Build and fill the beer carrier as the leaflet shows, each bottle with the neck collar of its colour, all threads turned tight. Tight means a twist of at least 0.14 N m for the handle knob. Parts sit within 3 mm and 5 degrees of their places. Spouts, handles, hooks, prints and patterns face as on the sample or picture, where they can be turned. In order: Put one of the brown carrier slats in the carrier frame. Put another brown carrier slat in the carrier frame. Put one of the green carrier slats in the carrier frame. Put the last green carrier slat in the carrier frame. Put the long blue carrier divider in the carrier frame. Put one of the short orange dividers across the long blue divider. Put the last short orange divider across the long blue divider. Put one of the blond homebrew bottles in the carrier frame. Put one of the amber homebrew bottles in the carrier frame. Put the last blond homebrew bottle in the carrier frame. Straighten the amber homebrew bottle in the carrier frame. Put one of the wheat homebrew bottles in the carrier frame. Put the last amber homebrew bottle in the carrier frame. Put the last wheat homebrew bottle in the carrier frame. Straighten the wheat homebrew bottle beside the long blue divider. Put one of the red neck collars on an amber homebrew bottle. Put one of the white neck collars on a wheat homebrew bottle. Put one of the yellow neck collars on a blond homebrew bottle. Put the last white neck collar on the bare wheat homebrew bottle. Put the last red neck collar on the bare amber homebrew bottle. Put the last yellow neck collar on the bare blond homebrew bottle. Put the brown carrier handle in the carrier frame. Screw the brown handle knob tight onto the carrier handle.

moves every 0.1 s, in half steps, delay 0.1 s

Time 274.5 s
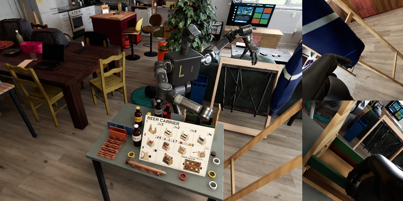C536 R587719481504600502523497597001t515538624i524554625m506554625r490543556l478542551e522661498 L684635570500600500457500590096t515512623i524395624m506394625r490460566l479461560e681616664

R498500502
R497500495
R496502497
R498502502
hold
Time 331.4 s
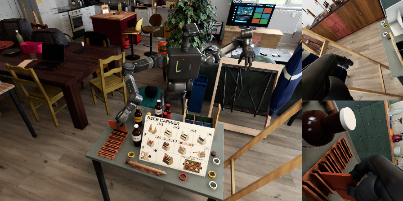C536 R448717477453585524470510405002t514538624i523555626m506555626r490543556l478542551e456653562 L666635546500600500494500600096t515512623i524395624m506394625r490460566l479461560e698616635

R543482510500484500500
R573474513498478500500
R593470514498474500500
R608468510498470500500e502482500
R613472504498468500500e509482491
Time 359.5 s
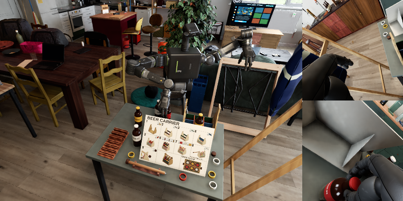C536 R527709495500600500467500406019t515528624i524561625m506563625r490540560l479540554e465645554 L666635546500600500494500600096t515512623i524395624m506394625r490460566l479461560e698616635

R509444493r500501497l500501498
R524424487500498500500
R539414481
R550414473r500501499l500501499
R561418467
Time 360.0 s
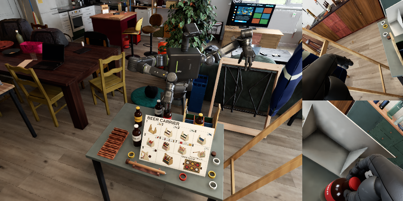C536 R533693491500600500468500405019t515528624i524561625m506563625r490541557l478541552e469638553 L666635546500600500494500600096t515512623i524395624m506394625r490460566l479461560e698616635

R568418465500498500500e569458474
R571420468e574458476
R572422474e576462481
R577426483498498500500e577468483
R581430498e579468487
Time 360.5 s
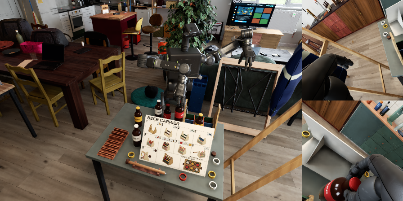C536 R552673483500600501469501405019t515528624i524561625m506563625r490542556l478542551e488628546 L666636546500600500494500600096t515512623i524395624m506394625r490460566l479461560e698616635

R585438510500496500500e578472491
R590446523e577472497
R590452531e576472503
R593464538498498500500e578476505
R593474542e578486505
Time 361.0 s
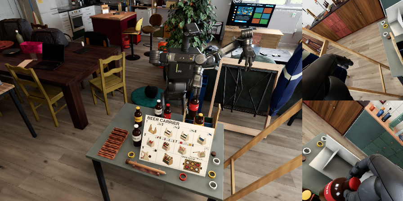C536 R575660487500600501471500404019t515528624i524561625m506563625r490542556l478542551e509621544 L666636546500600500494500600096t515512623i524395624m506394625r490460566l479461560e698616635

R594490546500496498500e578492505
R591506544e576498507
R583528538e572510504
R578548534498498500500
R563568527e554548490
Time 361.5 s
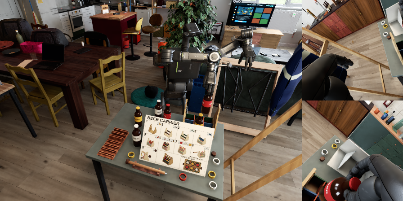C536 R600663497500600501473501404019t515528624i524561625m506563625r490542556l478542551e528619545 L666635546500600500494500600096t515512623i524395624m506394625r490460566l479461560e698616635

R548576519
R531574513
R519562509e520554487
R507540505
R501524504
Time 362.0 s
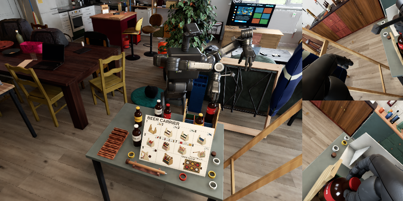C536 R610680501500600500474500403019t515528624i524561625m506563625r490542556l478542551e538632542 L666635546500600500494500600096t515512623i524395624m506394625r490460566l479461560e698616635

R500506502
hold
hold
hold
R496494501
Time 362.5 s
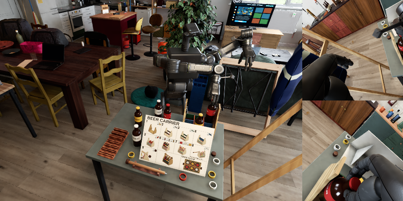C536 R611684501500600500474500403019t515528624i524561625m506563625r490542556l478542551e539635541 L666635546500600500494500600096t515512623i524395624m506394625r490460566l479461560e698616635

hold
R497496504
R497498506
R497504506502498500500
R497508506
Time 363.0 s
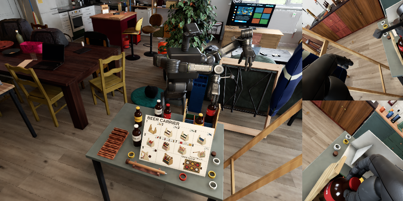C536 R611685501500600500474500403019t515528624i524561625m506563625r490542556l478542551e539635541 L666635546500600500494500600096t515512623i524395624m506394625r490460566l479461560e698616635

R497516506
R497522504
R498534502
R498548502t502519494r499501499l500500499e503548490 Le502504500
R498558502
